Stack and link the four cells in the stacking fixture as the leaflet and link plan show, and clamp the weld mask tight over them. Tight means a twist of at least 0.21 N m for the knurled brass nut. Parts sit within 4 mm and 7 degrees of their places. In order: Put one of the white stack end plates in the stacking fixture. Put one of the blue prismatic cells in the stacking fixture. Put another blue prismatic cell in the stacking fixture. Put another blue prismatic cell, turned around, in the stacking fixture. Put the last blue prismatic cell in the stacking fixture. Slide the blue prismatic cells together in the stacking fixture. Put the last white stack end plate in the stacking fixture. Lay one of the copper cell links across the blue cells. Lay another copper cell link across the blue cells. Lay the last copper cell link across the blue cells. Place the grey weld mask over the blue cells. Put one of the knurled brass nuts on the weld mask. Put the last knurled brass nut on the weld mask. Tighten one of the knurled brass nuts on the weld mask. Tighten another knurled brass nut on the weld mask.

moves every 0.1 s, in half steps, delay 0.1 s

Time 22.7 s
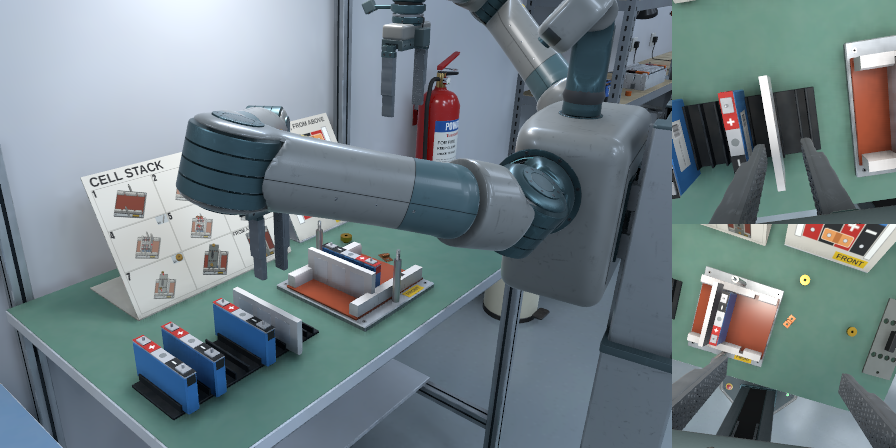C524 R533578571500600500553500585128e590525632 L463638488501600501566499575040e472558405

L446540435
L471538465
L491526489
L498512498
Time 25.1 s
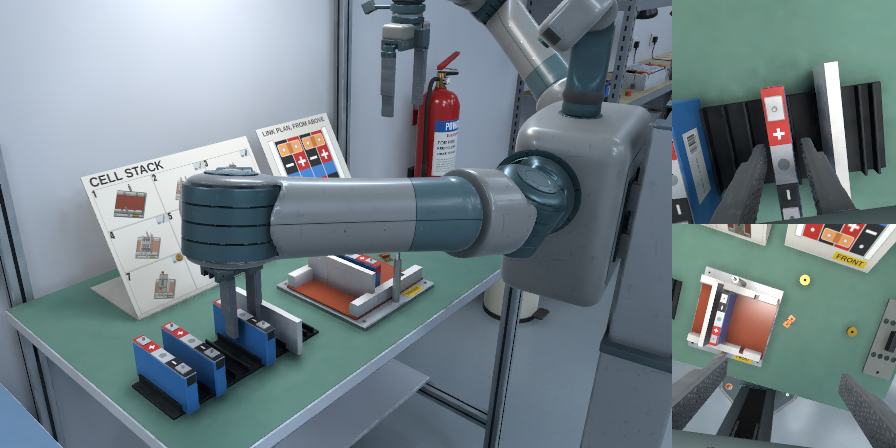C524 R533578571500600500553500585128e590525632 L457658482500600500566500575040e471569401

hold
L504498500500500500460
hold
hold
hold
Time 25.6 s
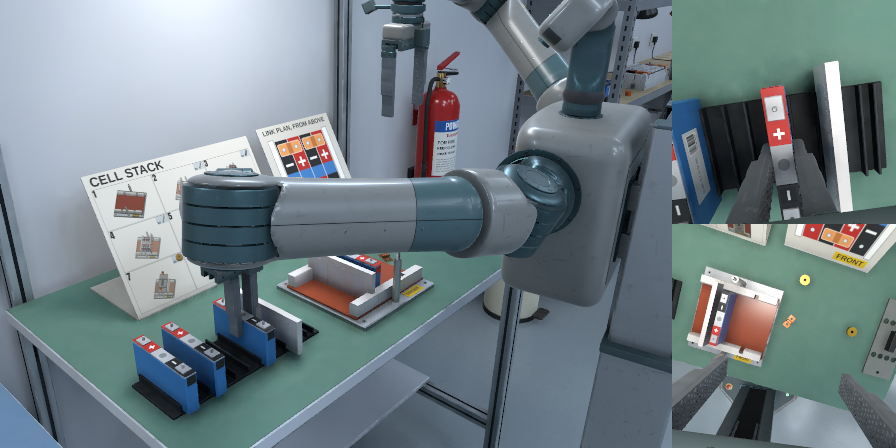C524 R533578571500600500553500585128e590525632 L457658482500600500566500575022e471569400

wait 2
R511498515 L502482500
R521498532 L504460502
R540498566 L507420509
R555498598e577536555 L518388520e505452509
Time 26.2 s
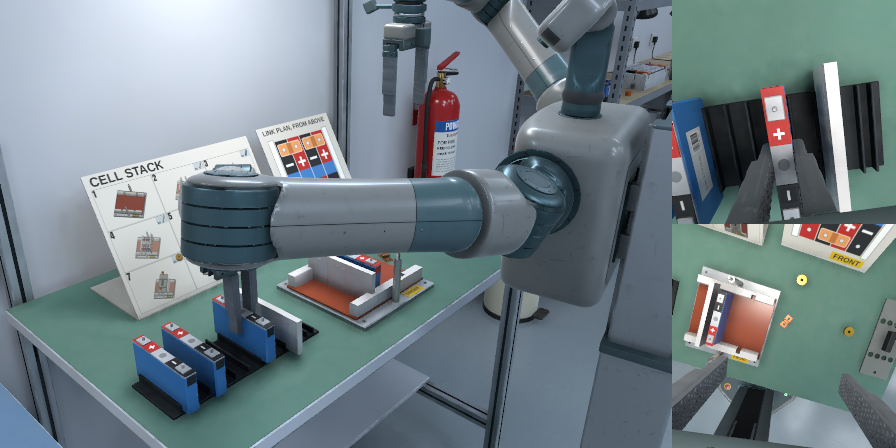C524 R536578576500600500553500585128e594527636 L458653482500600500566500575022e472567400

R569498623e599546561 L538372544e499436530
R574500635e607552560 L560378568e491428555
R576500638e609558554 L580408592e480430585
R575500640e617544541 L593438607e474434608
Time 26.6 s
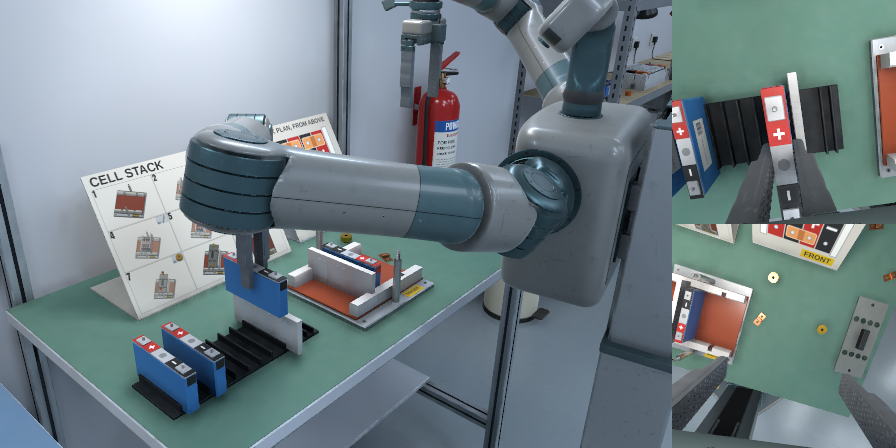C524 R548578598500600499553501585128e614536646 L466633492500600500566500575022e471556407

R575500640e620536527 L602464616e474438626
R575498640e621526515 L606472618e477442638
R578498638e614524507 L608476618e485444645
R576496636e604518500 L608476618e494448652
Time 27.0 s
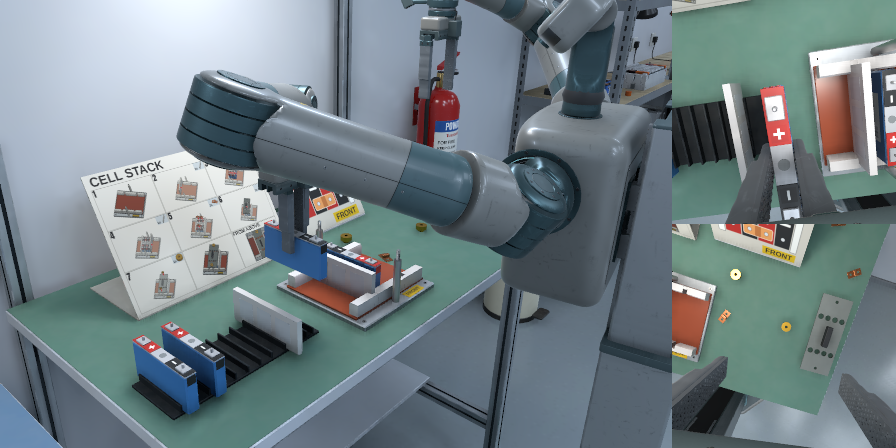C524 R561578623500600499553501585128e635542650 L484628512499600499566501575022e468545430

R572498631e586526500 L607480620e502452657
R565498621e568526500 L606486618e511460658
R552498593e548518498 L602508616e515476660
R534498563e530508497 L595536607e516496654
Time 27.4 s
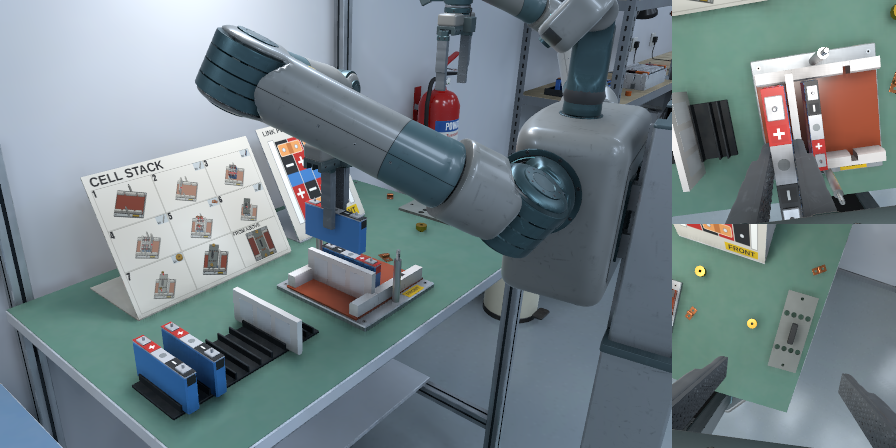C524 R573578644500600499553501585128e650547650 L502627533499600499566501575022e469537458

R517496532 L573572581e508524633
L549596553e498546604
L524590524e492550566
L511568507e491540537
